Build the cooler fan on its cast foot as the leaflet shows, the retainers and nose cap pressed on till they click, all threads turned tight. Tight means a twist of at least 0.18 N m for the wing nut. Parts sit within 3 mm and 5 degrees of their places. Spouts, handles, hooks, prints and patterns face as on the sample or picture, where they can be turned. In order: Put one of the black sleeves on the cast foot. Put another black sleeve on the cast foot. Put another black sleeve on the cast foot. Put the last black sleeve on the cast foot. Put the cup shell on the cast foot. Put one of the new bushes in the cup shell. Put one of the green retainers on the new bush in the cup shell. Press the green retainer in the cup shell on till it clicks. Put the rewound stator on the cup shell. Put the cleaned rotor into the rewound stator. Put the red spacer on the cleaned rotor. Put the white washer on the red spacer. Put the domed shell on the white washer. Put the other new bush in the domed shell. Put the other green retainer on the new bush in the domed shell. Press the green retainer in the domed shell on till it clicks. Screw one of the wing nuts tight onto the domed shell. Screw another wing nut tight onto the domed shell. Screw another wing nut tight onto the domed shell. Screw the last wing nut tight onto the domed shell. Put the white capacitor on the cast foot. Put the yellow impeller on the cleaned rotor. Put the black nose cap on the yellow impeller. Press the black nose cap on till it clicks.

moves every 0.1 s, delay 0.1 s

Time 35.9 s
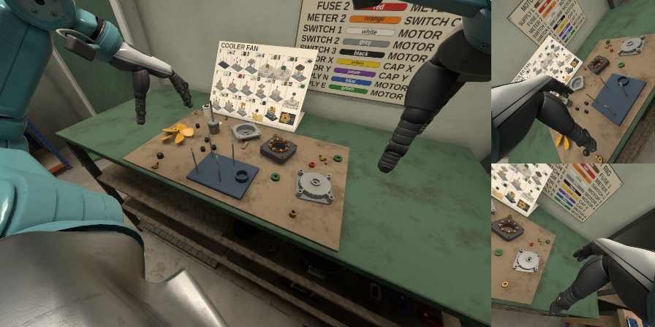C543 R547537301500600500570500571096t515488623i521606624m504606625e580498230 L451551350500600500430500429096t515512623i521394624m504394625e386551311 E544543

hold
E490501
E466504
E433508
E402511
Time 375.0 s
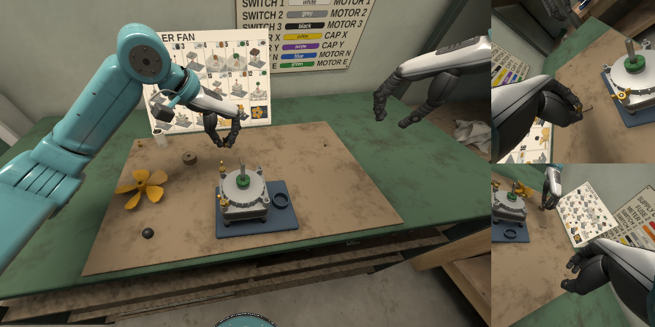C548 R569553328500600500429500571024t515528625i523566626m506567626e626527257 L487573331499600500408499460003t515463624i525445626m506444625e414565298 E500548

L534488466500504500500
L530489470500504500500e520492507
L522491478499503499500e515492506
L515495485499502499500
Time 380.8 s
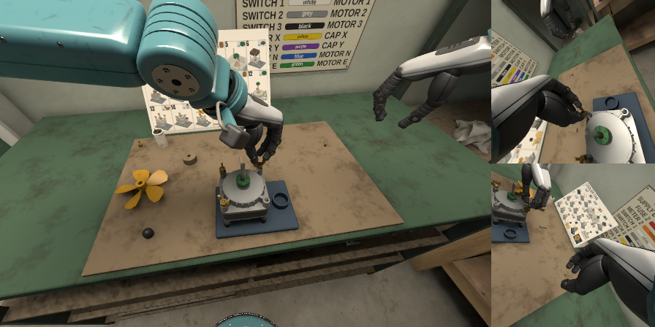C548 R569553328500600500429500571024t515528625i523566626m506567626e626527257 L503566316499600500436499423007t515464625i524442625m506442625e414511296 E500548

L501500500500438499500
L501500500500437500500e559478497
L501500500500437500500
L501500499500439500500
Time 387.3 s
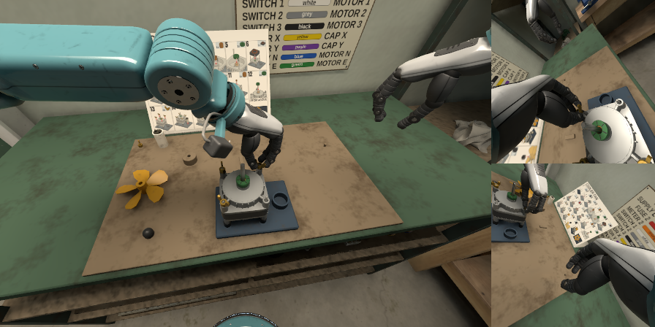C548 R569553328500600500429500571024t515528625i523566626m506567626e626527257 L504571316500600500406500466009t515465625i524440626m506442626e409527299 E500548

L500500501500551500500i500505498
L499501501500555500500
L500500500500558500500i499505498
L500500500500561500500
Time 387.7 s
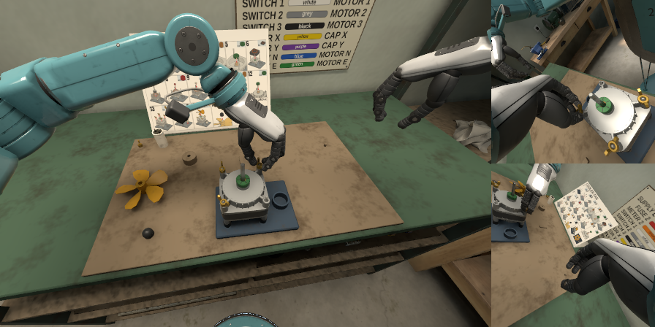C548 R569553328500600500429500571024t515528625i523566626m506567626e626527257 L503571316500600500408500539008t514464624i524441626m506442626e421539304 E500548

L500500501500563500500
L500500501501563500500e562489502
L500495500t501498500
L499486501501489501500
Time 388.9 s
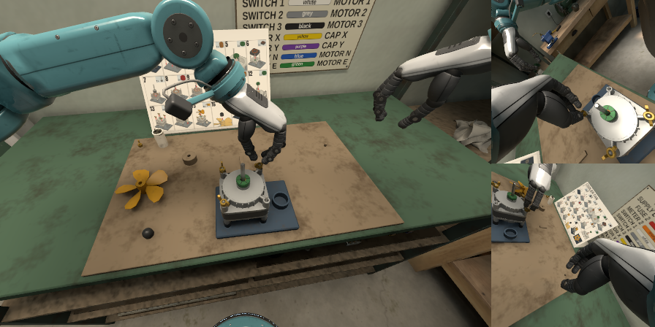C548 R569553328500600500429500571024t515528625i523566626m506567626e626527257 L503566316498600500401499483007t515464624i524442625m506442626e410524299 E500548

L500500499500450499500
L501500499500448499500e520478500
L502500500500443499500
L501500500500439499500
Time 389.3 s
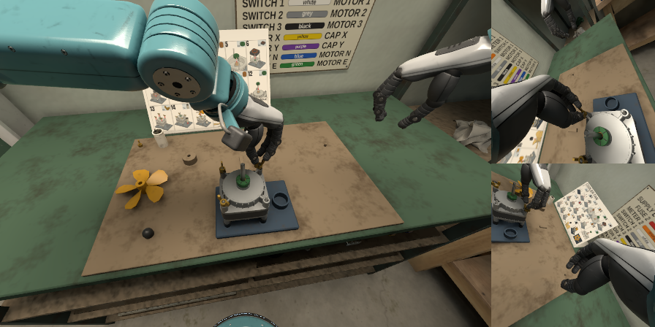C548 R569553328500600500429500571024t515528625i523566626m506567626e626527257 L503567315499600500437499422007t515464624i524442625m506442626e417514298 E500548

L501499500500438500500
L501499500500437500500e560475494
L501500500500437500500
L500499500500448500500
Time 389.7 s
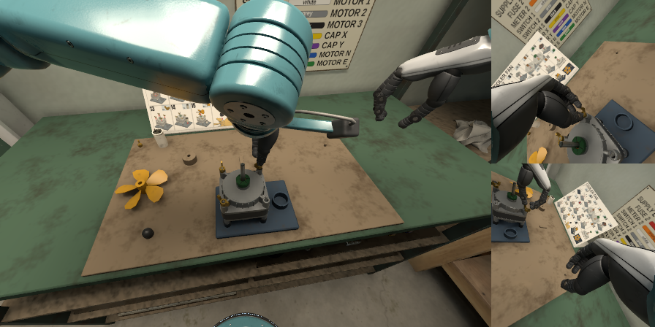C548 R569553328500600500429500571024t515528625i523566626m506567626e626527257 L504566316500600500521500402007t515464624i524442625m506442626e440505296 E500548

L500500499500472501500
hold
hold
hold
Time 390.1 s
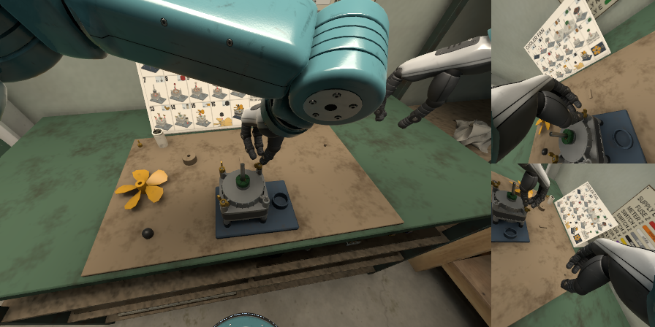C548 R569553328500600500429500571024t515528625i523566626m506567626e626527257 L504566315500600500554500416007t515464624i524442625m506442626e446506296 E500548

hold
hold
L500509500500497500500
L500517500500499500500
L500514501500521500500
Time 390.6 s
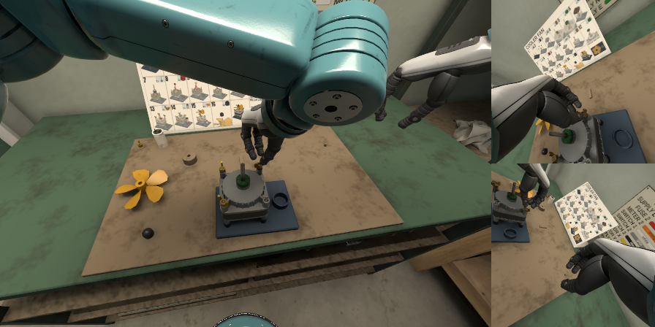C548 R569553328500600500429500571024t515528625i523566626m506567626e626527257 L504569315500600500556500417007t515464624i524442625m506442626e447507297 E500548

L500505501500547499500
L499500500500560499500
L499500499500563500500
L499500500500562500500e441520500
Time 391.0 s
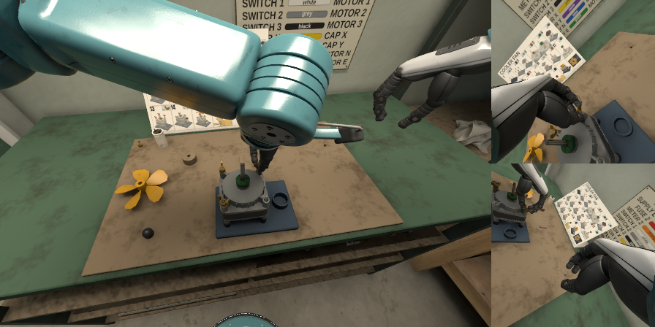C548 R569553328500600500429500571024t515528625i523566626m506567626e626527257 L504571316500600500495500400009t516465624i524441625m506442626e428511299 E500548

L499500500500560500500i499502500e448521497
L499500500500556500500t498498500e460516495
L499500501500552499500i499503500
L500500501500549499500i499504499
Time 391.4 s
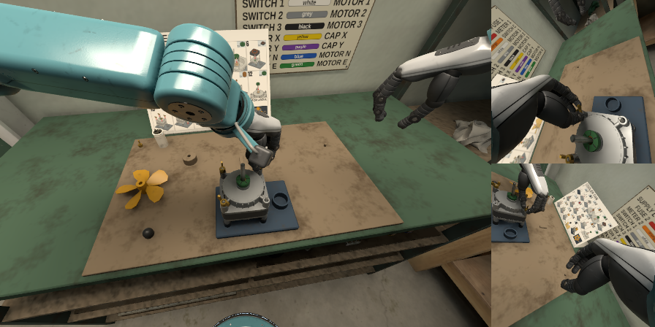C548 R569553328500600500429500571024t515528625i523566626m506567626e626527257 L504571315499600500423499436009t515465625i524440626m506442626e411519298 E500548

L500500501500548499500
L500500501500547500500i500504499e507545512
L500500501500550500500t499498499i500504499e520552515
L499501501499555500500
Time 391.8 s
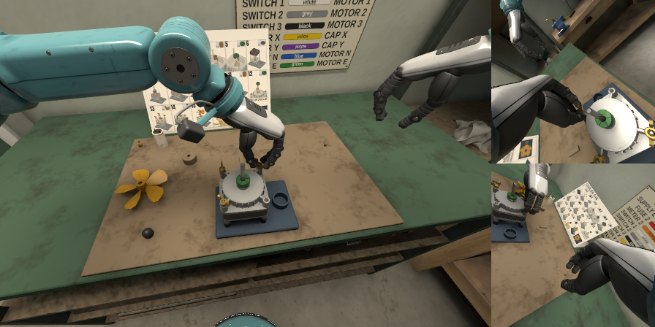C548 R569553328500600500429500571024t515528625i523566626m506567626e626527257 L504571316499600500400499499009t515465625i524441626m506442626e413535302 E500548

L500501501500560500500i499505498
L500500501501562500500t499498499e553502510
L500500501501563500500
L500500501501563500500e563486502
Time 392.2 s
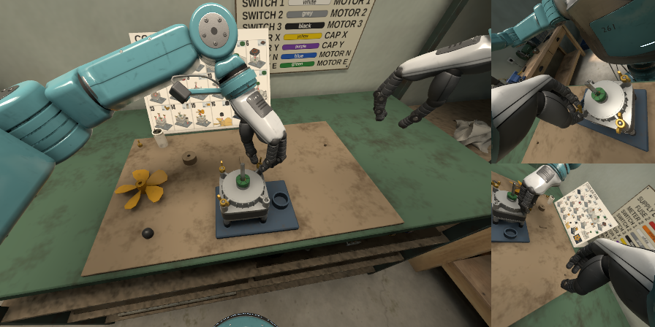C548 R569553328500600500429500571024t515528625i523566626m506567626e626527257 L504571316500600500433500574008t514464624i524442626m506442626e433540306 E500548

L501495501500537500500
L500487501501489501500
L498486501501453501500t500498500e454493500
L497491500501439501500t501500501i500502499e439492496
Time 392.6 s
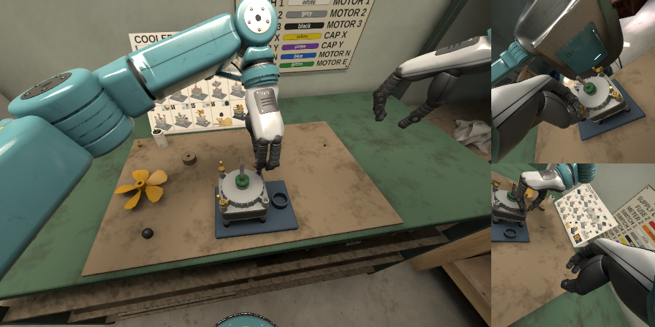C548 R569553328500600500429500571024t515528625i523566626m506567626e625527257 L504568316500600500453500588005t514463624i523445625m506442626e433536305 E500548

L499497500500438500500t501501501i501498501e440492491
L501499500500439499500i501497501
L500500499500441499500
L500500499500445499500e470470485
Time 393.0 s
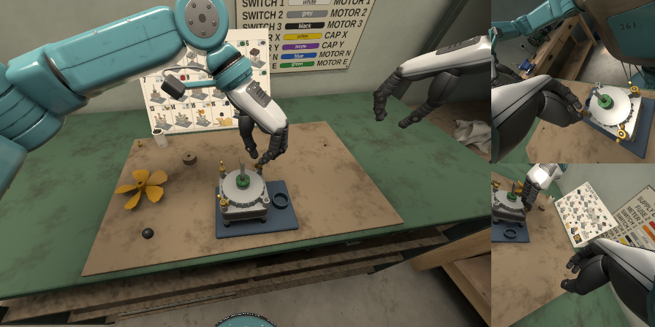C548 R569553328500600500429500571024t515528625i523566626m506567626e626527257 L504566316499600500402499522006t515464625i524443625m506442626e413531301 E500548

L500499499500449499500i500499500
L500499499500450499500
L501500499500450499500
L501500499500448500500e520481501
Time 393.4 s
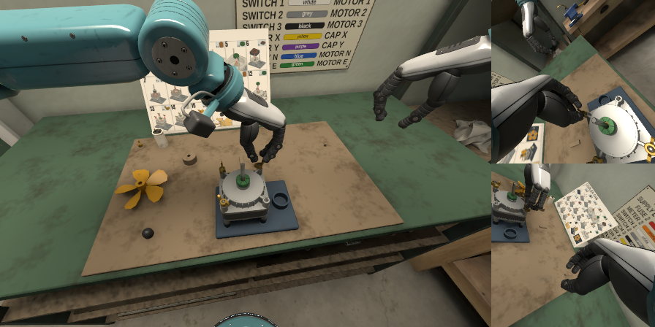C548 R569553328500600500429500571024t515528625i523566626m506567626e626527257 L503566316499600500413499450007t515464625i524442625m506442626e411517297 E500548

L501500500500443500500
L501500500500439499500
L501499500501438499500
L501499500500437500500e559475494
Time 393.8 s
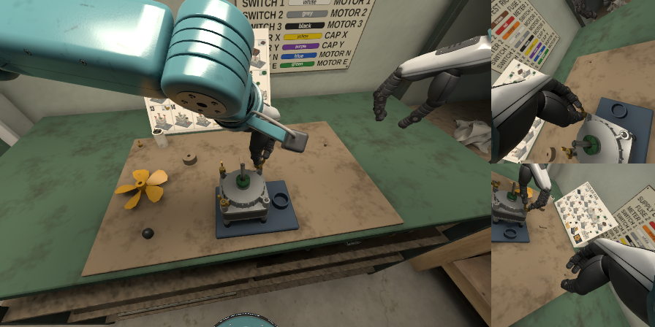C548 R569553328500600500429500571024t515528625i523566626m506567626e626527257 L504566315500600499476499403007t515464625i524442625m506442626e427509298 E500548

L500500500500437501500
L500500500500448501500
L501500499500472501500
hold
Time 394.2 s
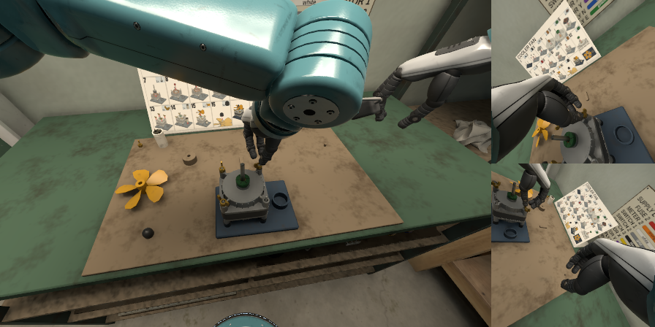C548 R569553328500600500429500571024t515528625i523566626m506567626e625527257 L504566316500600500552500414007t515464625i524442625m506442626e446505296 E500548

hold
hold
L500501500
hold
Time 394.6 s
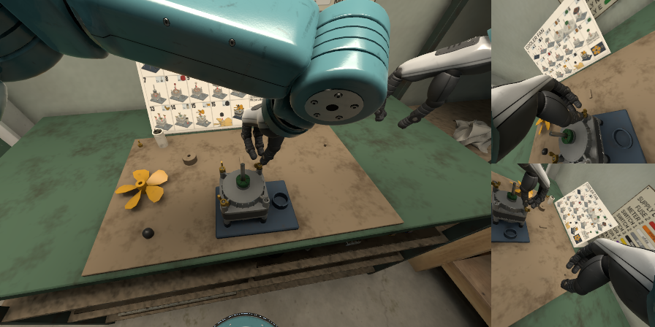C548 R569553328500600500429500571024t515528625i523566626m506567626e626527257 L504566315500600500554500416007t515464625i524442625m506442626e446505296 E500548

hold
hold
L500501500
hold
hold
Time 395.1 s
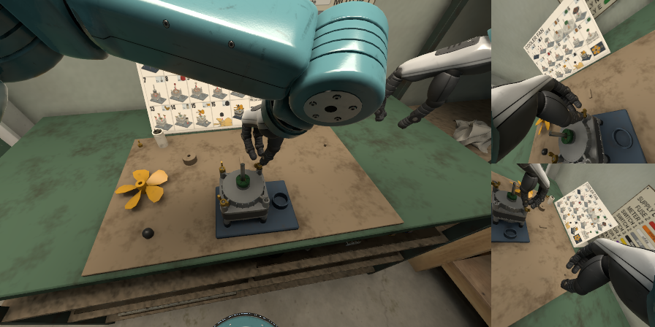C548 R569553328500600500429500571024t515528625i523566626m506567626e626527257 L504567316500600500554500416007t515464625i524442625m506442626e446506296 E500548

hold
L500508500500497500500
L500516500500499500500
L500514500500521500500
L500505500500546499500
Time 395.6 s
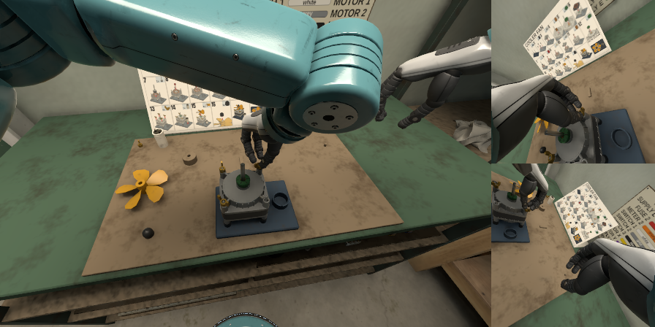C548 R569553328500600500429500571024t515528625i523566626m506567626e625527257 L504571315499600500552500415007t515464625i524442625m506442626e445508297 E500548

L499500500500560499500
L499500500500563500500e439514503
L499500500500562500500t499499499
L499500500500560500500e447520497
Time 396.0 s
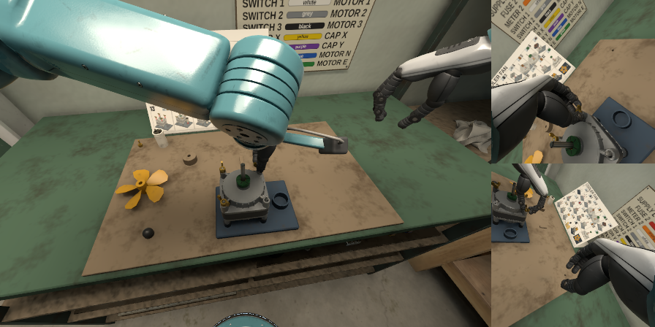C548 R569553328500600500429500571024t515528625i523566626m506567626e626527257 L504572316499600500472500404009t516465625i524441625m506442626e422513299 E500548

L499500500500555499500i499502500e459517495
L500500501500550499500i499503500
L500500501499547500500t498498499
L500500501499546500500i499504499
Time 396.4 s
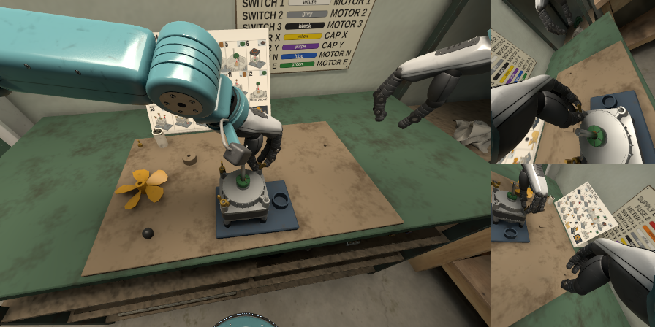C548 R569553328500600500429500571024t515528625i523566626m506567626e626527257 L504571315499600500413500450009t516465624i524440626m506442626e410521298 E500548

L500500501500547499500e504543511
L500500501500550499500e516553514
L499501501500555500500i500504499
L500501501501559500500t500497500i500505498
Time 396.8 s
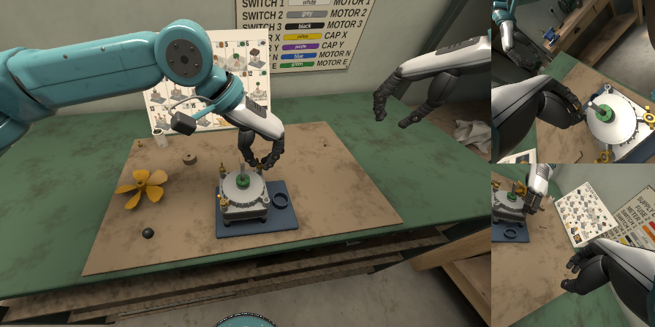C548 R569553328500600500429500571024t515528625i523566626m506567626e626527257 L504571316500600499401500516009t514465624i523441626m506442626e416539303 E500548

L500500500501562500500e551504510
L500500501501563500500
L500500501501563500500e563488503
L500496500500541500500
